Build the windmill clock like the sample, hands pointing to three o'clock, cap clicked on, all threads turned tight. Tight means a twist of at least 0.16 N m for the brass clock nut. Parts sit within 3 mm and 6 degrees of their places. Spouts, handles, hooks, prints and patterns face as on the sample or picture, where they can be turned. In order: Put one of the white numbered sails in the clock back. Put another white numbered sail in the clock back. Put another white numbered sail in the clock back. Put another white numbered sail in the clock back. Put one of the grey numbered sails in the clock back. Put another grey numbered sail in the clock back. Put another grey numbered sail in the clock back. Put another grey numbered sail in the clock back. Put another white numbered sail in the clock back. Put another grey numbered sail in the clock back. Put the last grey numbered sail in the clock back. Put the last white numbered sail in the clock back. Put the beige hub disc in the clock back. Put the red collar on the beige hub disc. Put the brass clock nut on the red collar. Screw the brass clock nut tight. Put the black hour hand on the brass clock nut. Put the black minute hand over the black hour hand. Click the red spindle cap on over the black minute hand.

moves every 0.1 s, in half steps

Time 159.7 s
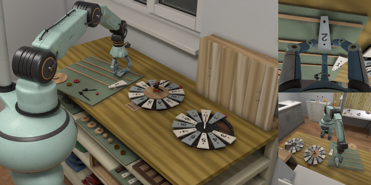C531 R472734698500600499544500410050t500467647i528516647m471517646e443630628

R498524500
R498524500
R500514500
R500508500
hold
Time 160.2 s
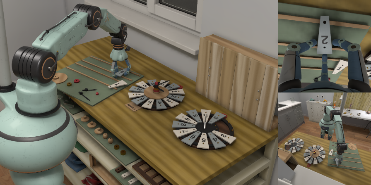C531 R472739698500600499544500410050t500467647i528516647m471517646e443634629

hold
hold
Rt500506500i495497500m504498501
R502498500
Rt500506500m504498500
Rt500501499i499499499m501499499
